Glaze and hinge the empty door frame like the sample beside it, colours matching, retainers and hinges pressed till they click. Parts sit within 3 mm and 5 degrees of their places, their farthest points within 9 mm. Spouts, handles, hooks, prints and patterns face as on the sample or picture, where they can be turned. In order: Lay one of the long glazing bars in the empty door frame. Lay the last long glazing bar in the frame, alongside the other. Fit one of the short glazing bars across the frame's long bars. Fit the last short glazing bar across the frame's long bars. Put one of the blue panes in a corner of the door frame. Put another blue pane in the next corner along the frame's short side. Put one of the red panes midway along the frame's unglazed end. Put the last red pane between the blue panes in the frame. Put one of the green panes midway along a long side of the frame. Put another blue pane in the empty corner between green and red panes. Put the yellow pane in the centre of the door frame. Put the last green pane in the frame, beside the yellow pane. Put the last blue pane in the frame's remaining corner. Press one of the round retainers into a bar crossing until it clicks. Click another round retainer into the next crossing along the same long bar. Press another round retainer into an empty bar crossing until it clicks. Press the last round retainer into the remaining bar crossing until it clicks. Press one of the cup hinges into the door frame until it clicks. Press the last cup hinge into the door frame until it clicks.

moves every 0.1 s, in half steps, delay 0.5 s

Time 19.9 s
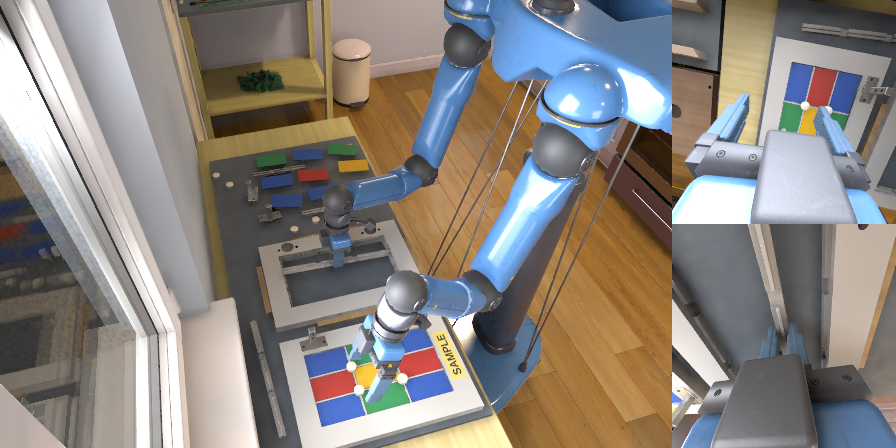C546 R498780482498600496473503596015e558741534 L511741374468592476472516595094e579738426

hold
R500506502502500500500
R502498502503500504500
R502496502503500505500
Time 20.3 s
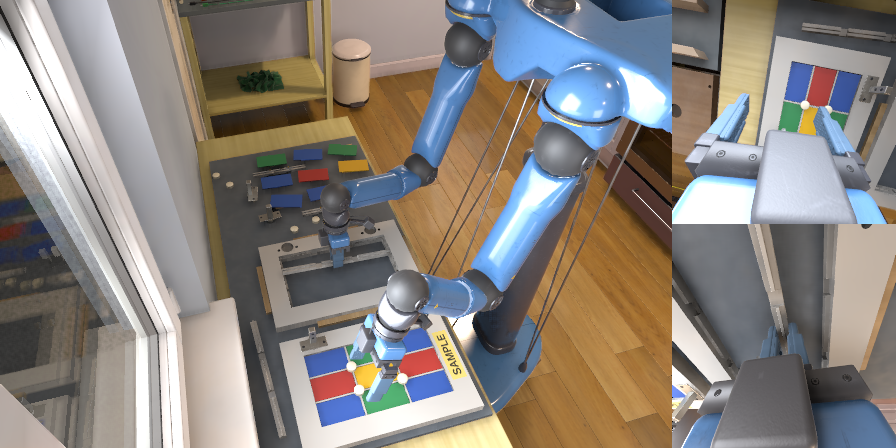C546 R498780482500600493473507596015e558741534 L512741374468592476472516595094e579738426

R502494502504500507500
R504492501
hold
R505498503500502502500
R502500502
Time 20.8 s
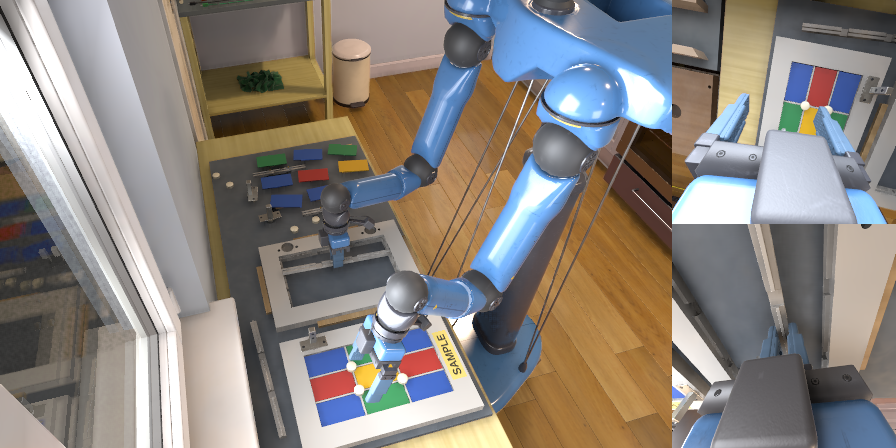C546 R498780482500600494473506596015e558741534 L511742374469592476472516595094e579738426

R502504502502500498500
R502506500503500495500
R502508500501500494500
R502510500498500492500
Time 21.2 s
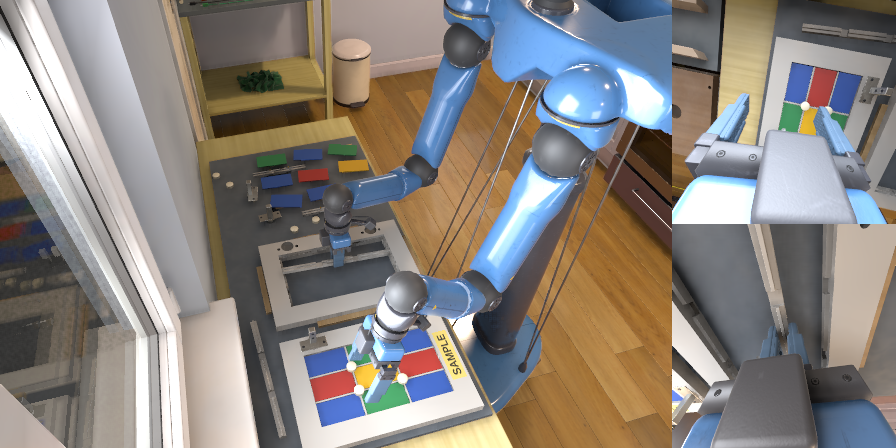C546 R498780482498600496473503596015e558741534 L511741374469592476472516595094e579738426

R500510500498500492500
hold
hold
R500502500500500498500
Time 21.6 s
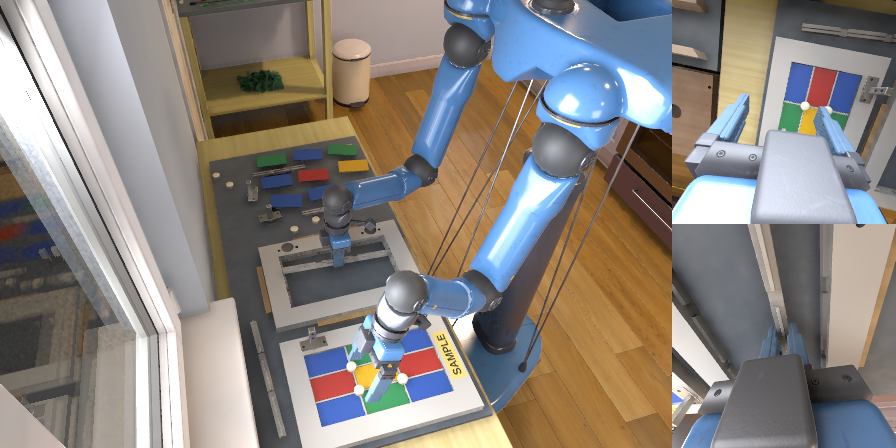C546 R498780482499600497474503597015e558741534 L511741374468592476472516595094e579738426

R500494500498500502500
R500490498
R500486498496500499500
R500484498489500496500
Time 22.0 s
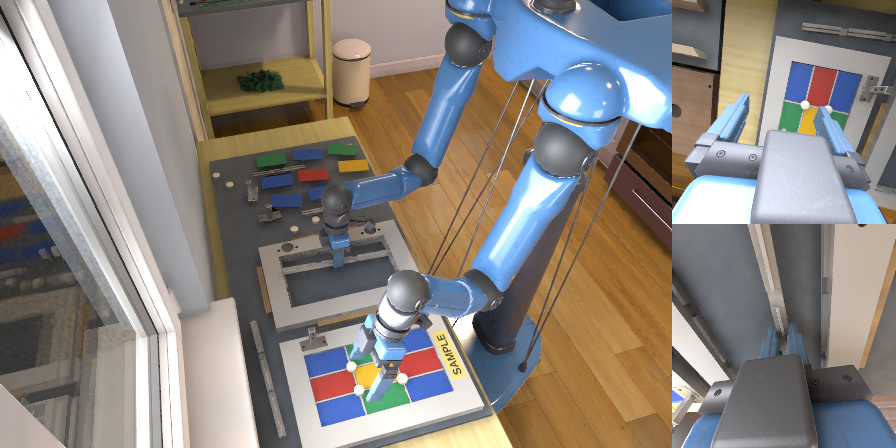C546 R498780482499600496474504596015e558741534 L512741374468592476472516595094e579738426

R502488498485500495500
R504494499
R504496499495500497500
R504498497497502496500
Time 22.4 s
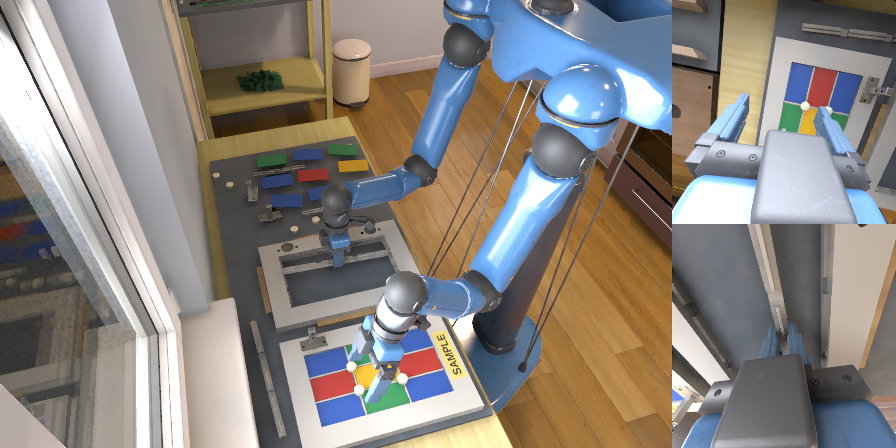C546 R498780482499600496474504596015e558741534 L511742374469592476472516595094e579738426

R504500497499502496500
R504504497499502496500
R504510497499502496500
R502514498
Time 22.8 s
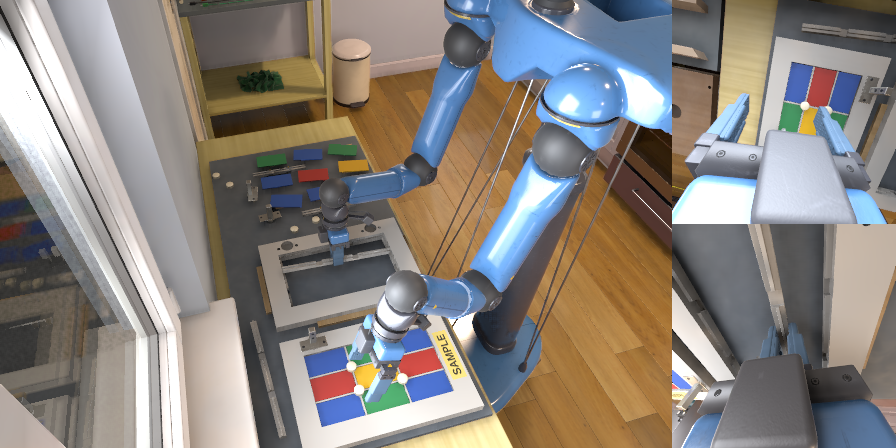C546 R498779482502599489473512596015e558741535 L511741374468592476472516595094e579738426

R502514498
R502514498
hold
hold
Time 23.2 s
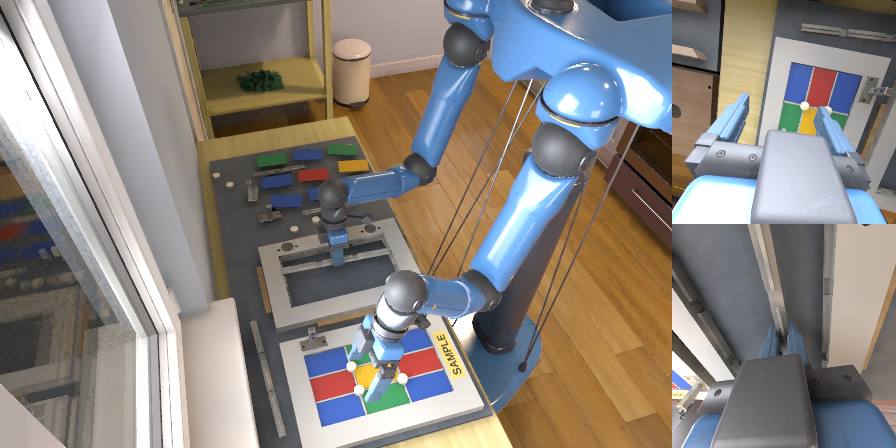C546 R498779482503599488474513596015e558741535 L511741374469592476472516595094e579738426

R500506498504500497500
R500498500507500503500
R500492500507500503500
R500488498506500501500
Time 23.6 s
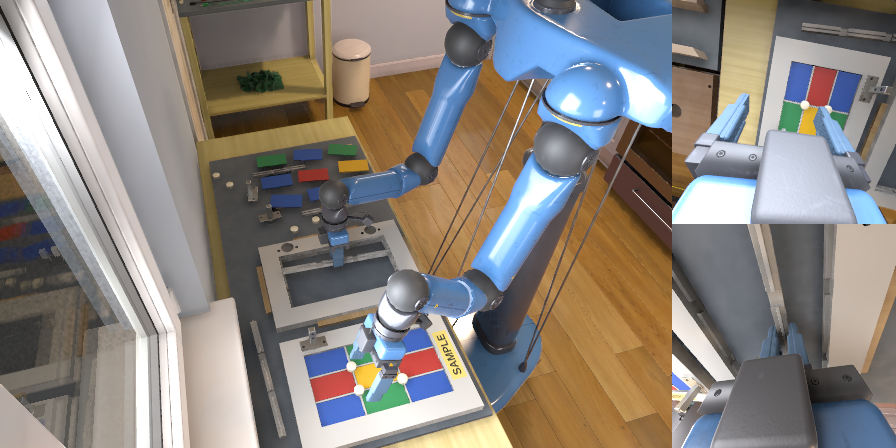C546 R498780482502599487473513596015e558741536 L512741374468592476472516595094e579738426

R502484498504500499500
R504486499501500496500
R506492501
hold
R504498501
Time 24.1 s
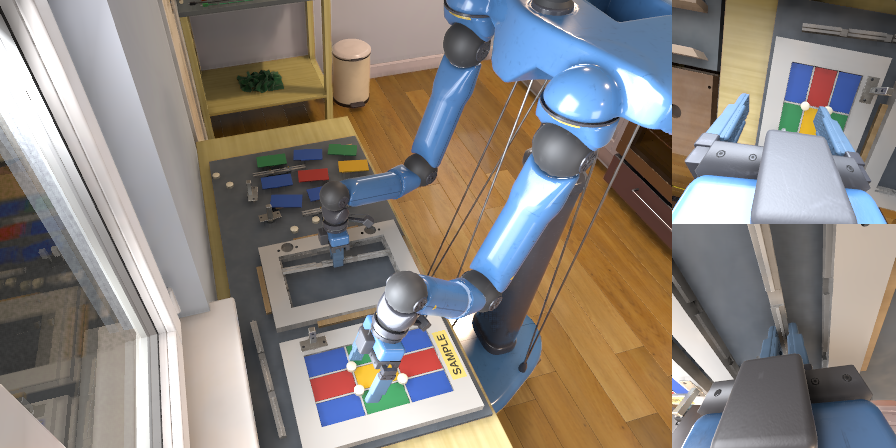C546 R498780482501600491474509596015e558742535 L511742374469592476472516595094e579738426

hold
hold
R502500502498500498500
R502502500493500497500
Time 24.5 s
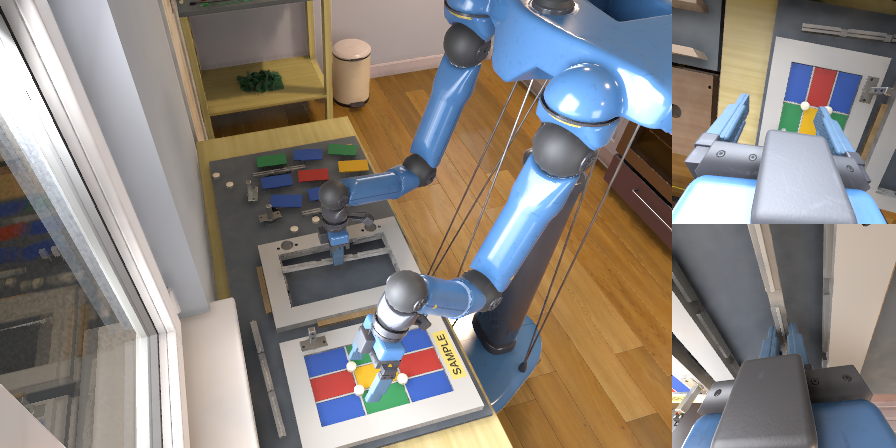C546 R498778482502600492474508596015e557741534 L511741374468592476472516595094e579738426

R500506500494500499500
R500506500496500501500
R500508500
R500510500502500498500
R500520500505500493500
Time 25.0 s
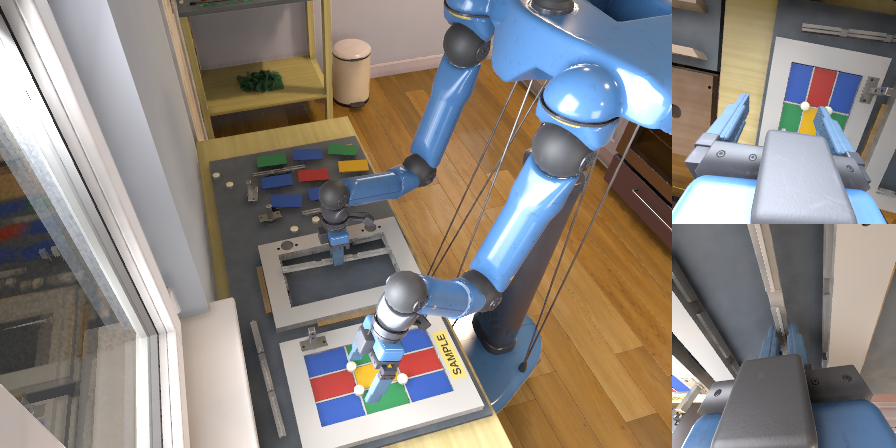C546 R498778482502600492474509596015e557741534 L511742374469592476472516595094e579738426

R500530502508500490500
R500538502510500488500
R500544502510500488500
R502540502508500490500
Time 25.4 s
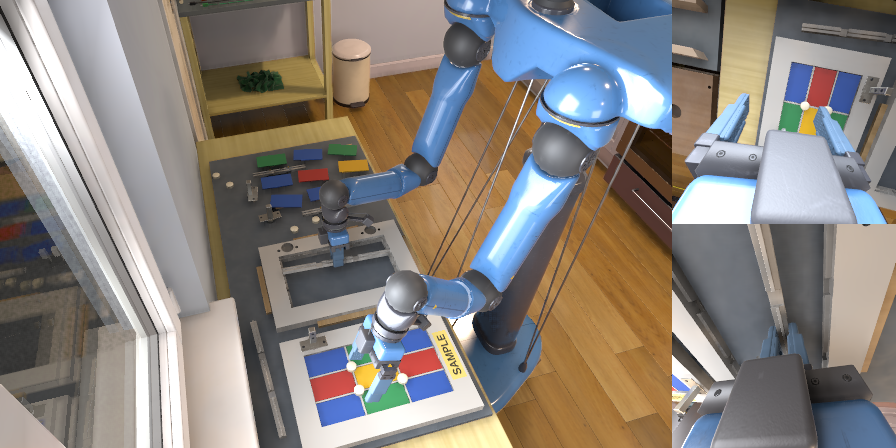C546 R498780482502599488473512596015e558742536 L511741374468592476472516595094e579738426

R502534502507500495500
R500528502507502496500
R500520502508502498500
hold
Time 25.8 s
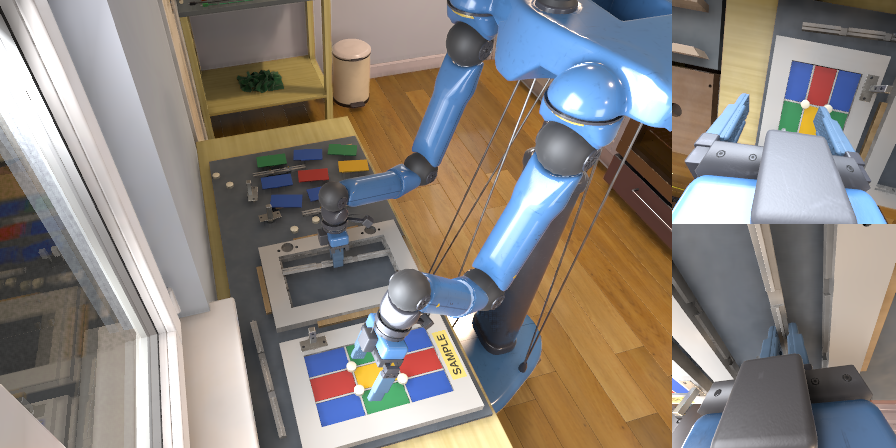C546 R498781482503600491474509596015e557741534 L512741374468592475472516595094e579738426

hold
hold
R499512504498502500500
R499508506490502502500
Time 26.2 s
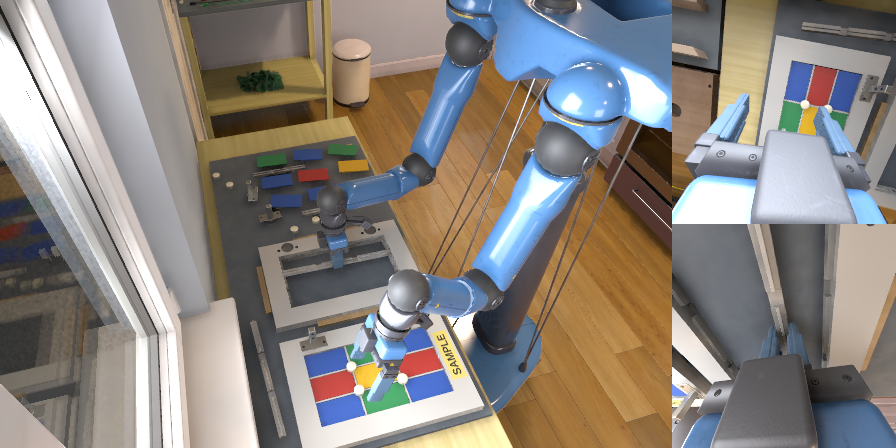C546 R498782482504600494474507596015e556740533 L512741374468592475472516595094e579738426

R498506509491504504500
R498506511497506507500
R498506509
R497508507501504506500
